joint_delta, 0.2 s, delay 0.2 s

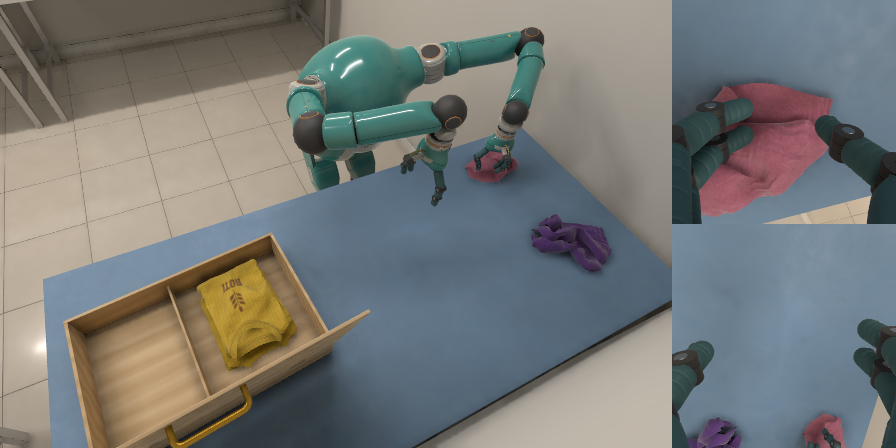R joints 135 57 -75 88 -66 105 65, 499 -110 275, -2 -1 -100, -100 1 2, 105, tips 0 -61 146, 12 61 147, -12 61 147. L joints 114 96 -90 126 -83 77 -67, 420 308 64, 2 2 -100, -52 -85 -3, 45, tips 0 32 145, 12 -30 146, -12 -30 147. Torso joints 385. Base. Camera 946 -669 1030, -48 32 -82, 49 87 5

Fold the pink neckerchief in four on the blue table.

R500500500500500500500499t500500500i500500500m500501500 L473483492503473469494489t500492498i500506499m500506499 B500500500
